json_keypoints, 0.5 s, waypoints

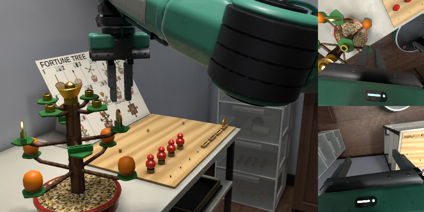R 410 -407 343, 0 0 -100, 0 100 0, 110. L 545 409 255, 0 0 -100, -74 -67 0, 18. Base. Camera 184 998 431, 41 -87 -28, -91 -42 -1
{"right": {"points": [410.5, -406.8, 462.7, 410.3, -471.8, 342.7, 410.2, -341.8, 342.7]}, "left": {"points": [545.1, 408.4, 375.0, 531.4, 396.3, 254.9, 559.4, 421.5, 255.0]}, "base": [0.0, 0.0, 0.000]}

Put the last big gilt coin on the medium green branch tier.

{"right": {"points": [410.5, -407.1, 462.4, 410.4, -472.1, 342.4, 410.2, -342.1, 342.4]}, "left": {"points": [524.3, 223.6, 333.6, 508.2, 215.3, 213.5, 542.0, 231.9, 213.7]}}
